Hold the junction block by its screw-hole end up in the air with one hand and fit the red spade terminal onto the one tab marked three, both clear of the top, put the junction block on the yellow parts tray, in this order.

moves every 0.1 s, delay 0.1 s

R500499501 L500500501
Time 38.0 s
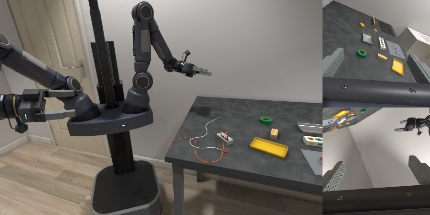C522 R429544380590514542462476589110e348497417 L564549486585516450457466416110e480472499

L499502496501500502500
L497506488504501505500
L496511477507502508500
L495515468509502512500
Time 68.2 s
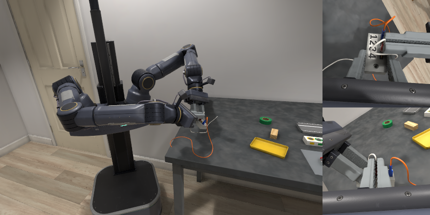C522 R540579415581531549544523413004e414564399 L536587418499579438419464454034e542526531

R495509502493497499500
R496509500502501505500
R497510499505502507500
R496509500500500504500
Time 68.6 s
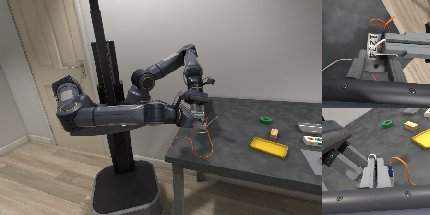C522 R539579415581531549544524413004e414564399 L536587418500579438419464454034e542526531

R496509501495498501500
hold
hold
hold
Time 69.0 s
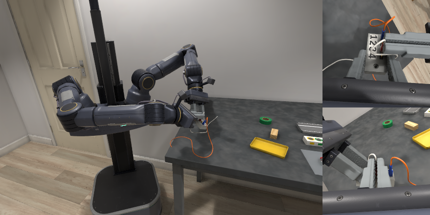C522 R539579415581531549545521413004e414564399 L536587418500579438419464454034e542526531

R496508501498499504500
R496508502499499505500
R496509501504501508500
R496509501508503509500
R496508502501500504500
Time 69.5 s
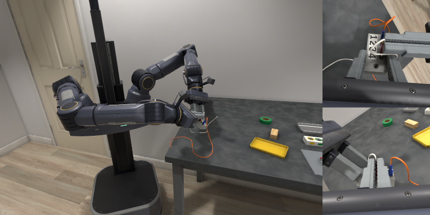C522 R539579415580533550542527414004e415563399 L536587418499579438419464454034e542526531

R495507504492496499500
R496507503497498502500
R497508501506502507500
R496508502501500504500
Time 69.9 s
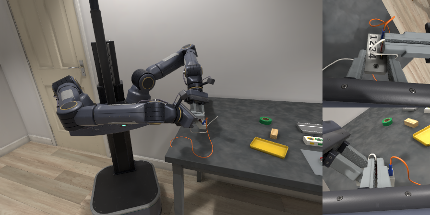C522 R539579415581533549542527413004e415563399 L536587418499579438419464454034e542526531

R495507503492496499500
R496507503497498502500
R497508501505502506500
R496508502500500503500
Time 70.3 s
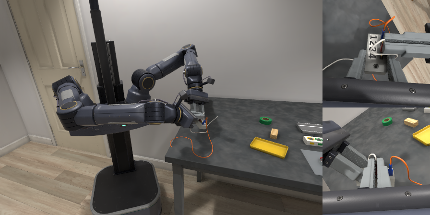C522 R539579415581533549542528413004e415563399 L536587418499579438419464454034e542526531

R495507504492496499500
R496507503497498502500
R497508501506501507500
R496508501504501505500
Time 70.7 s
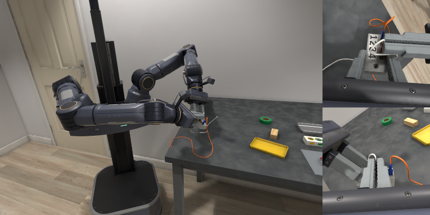C522 R539579415581533549541528413004e415563399 L536587418499579438419464454034e542526531

R496507503497498501500
R496507503495497501500
R496507503
hold
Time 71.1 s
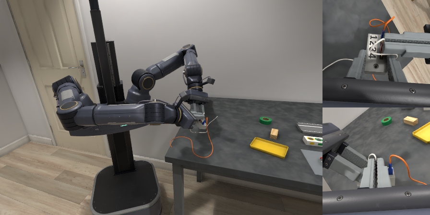C522 R539579415580533549542528413004e415563399 L536587418500578438419464454034e542526532

R496507502498499502500
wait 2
R500498501499499502500
R502496501
R503493501
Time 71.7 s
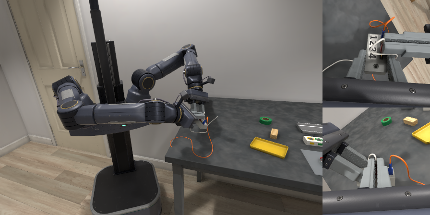C522 R540578415580534549542528413004e416561399 L537585418500578437419463454034e542526532

R503492501499499501500
R502492501
hold
hold
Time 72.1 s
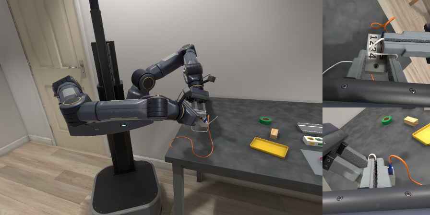C522 R541577415579536550542527414004e418560400 L538584418501577436419463454034e541526533

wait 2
R500497501
R499499501501500499510
R499499501500500499506
R499498501
hold
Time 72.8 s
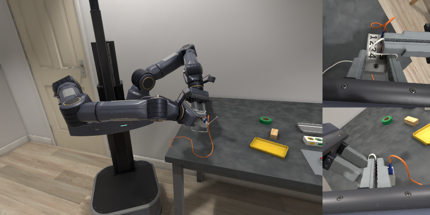C522 R541577415579536550542527414004e417560400 L537585418501577436419463454034e541526532

hold
hold
R498498500
R491495496
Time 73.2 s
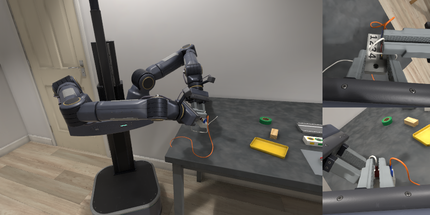C522 R541577415579536550542527414009e417560400 L537585418501577436419463454034e542526532

R483491491
R474485484
R468480479 L501499500500499499500
R467477477 L509499497500498497500
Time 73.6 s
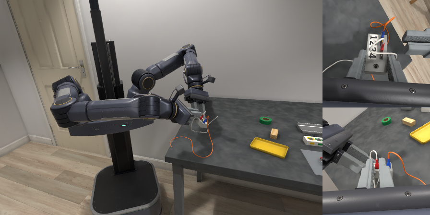C522 R531571408579536550542527413009e408557395 L537585418501577436419464454034e541526532

R467476478 L520498494500496495500
R473479482501500500500 L534498490500494492500
R477483485 L544498487500492490500
R484488490 L549498485500491489500e507495480
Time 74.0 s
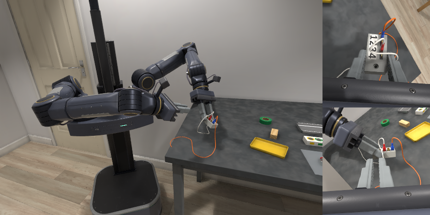C522 R519562399579535550542528413009e398554391 L553585412516576438420473446034e543523527

R489491494 L550498485499491488500e508498479
R494495498 L550500486499491488500e509501478
L550501486500491488500e511506477
L548506486500491488500
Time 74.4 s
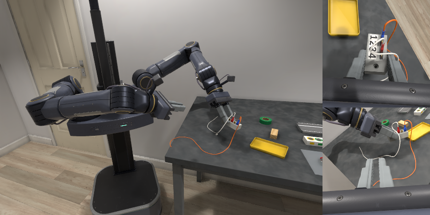C522 R517561398579535550542528414009e396553391 L572586407534573440423484438034e546523518

L546512487500491489500
L544519488499491489500
L539524489499492490500e515533480
L530525492500494492500e513535483
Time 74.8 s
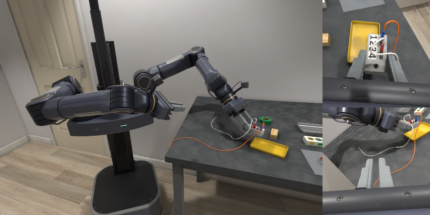C522 R517561398579535550542528414009e396553391 L590593401551566445430495429034e552533508

L520522495500496494500e509529487
L513516497
L507510498500498498500
L503505499
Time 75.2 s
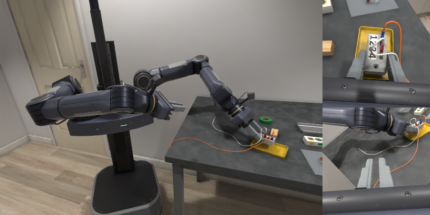C522 R517561398579535550542528414009e396553391 L597601399557563447433499426034e555541505

R499499500
hold
hold
hold
L499501501
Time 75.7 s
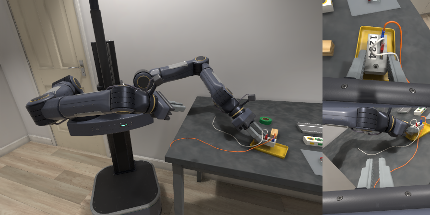C522 R517561398579535550542528414009e396553391 L598602399557563448433499426034e555542504

L498503501
L498504501499501499500
L498504500
L498505500
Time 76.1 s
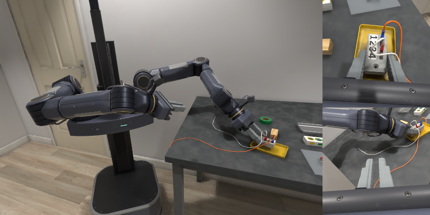C522 R517561398579535550542528414009e396553391 L597604399557562447432499426034e555544505

L498504500
L499504501
L499504501
L499504501
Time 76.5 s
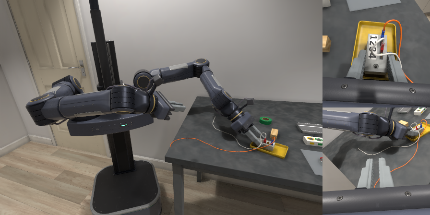C522 R517561398579535550542528414009e396553391 L597606399557562447432499426034e555546504

L499503501
L499499501
hold
hold
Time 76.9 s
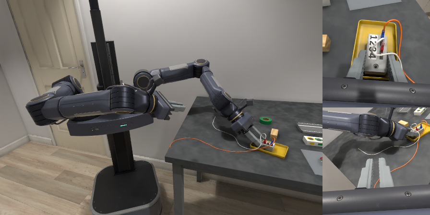C522 R517561398579535550542528414009e396553391 L597606399557562447432499426034e555546504

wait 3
L499499501500500500510
L499499500500500500508
hold
hold
L499498501
hold
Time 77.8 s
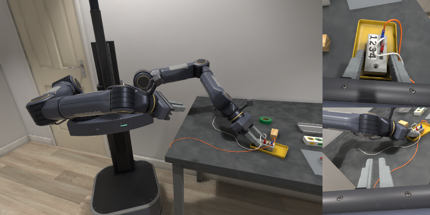C522 R517561398579535550542528414009e396553391 L597607399557562447432499426042e555546504

L498497502
L493492506
L488486511
L482476515
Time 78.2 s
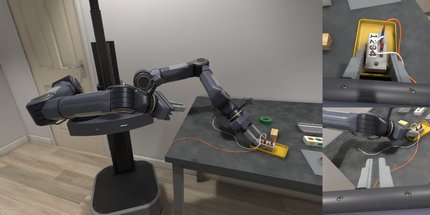C522 R517561398579535550542528414009e396553391 L595604401557562447432499426042e555543507

L479469518
L480463517
L484462514e488468513
L489466510e489473509
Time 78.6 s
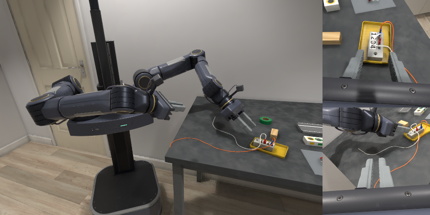C522 R517561398579535550542528414009e396553391 L587590408558562447432500426042e550530514

L491472507e490478506
L494481505
L496486503
L498493502
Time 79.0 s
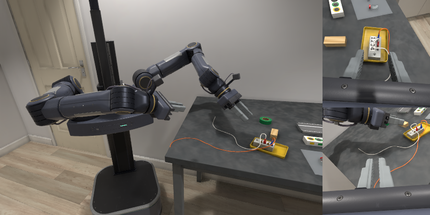C522 R517561398579535550542528414009e396553391 L585581410557562447432499426042e547523516

L498497501
hold
hold
hold
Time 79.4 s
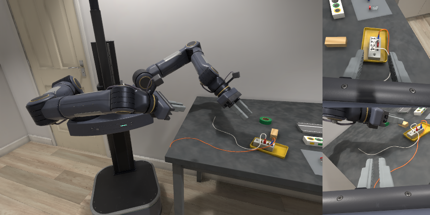C522 R517561398579535550542528414009e396553391 L585581410557562447432499426042e546522516

hold
hold
hold
hold
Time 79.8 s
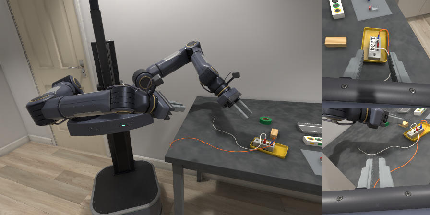C522 R517561398579535550542528414009e396553391 L585581410557562447432499426042e546522516

done
